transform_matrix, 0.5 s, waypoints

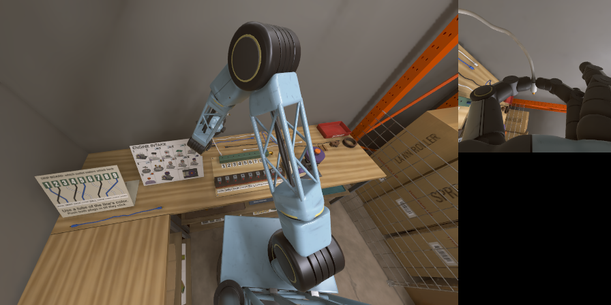R 721 272 436, 93 -36 -11, 10 -4 99, 5, tips 0 -17 158, 30 94 176, 0 11 161, -30 94 176. Base. Head 3 53. Camera 14 208 1004, 60 3 -80, 5 -100 0
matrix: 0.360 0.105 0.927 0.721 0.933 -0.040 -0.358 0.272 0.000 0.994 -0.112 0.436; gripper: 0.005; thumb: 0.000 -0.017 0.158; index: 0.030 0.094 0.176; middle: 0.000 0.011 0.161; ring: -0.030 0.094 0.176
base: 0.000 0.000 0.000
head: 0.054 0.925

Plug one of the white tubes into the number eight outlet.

matrix: 0.506 0.119 0.854 0.717 0.862 -0.106 -0.495 0.185 0.032 0.987 -0.156 0.353; gripper: 0.000; thumb: 0.000 -0.008 0.152; index: 0.030 0.095 0.176; middle: 0.000 -0.004 0.152; ring: -0.030 0.095 0.176
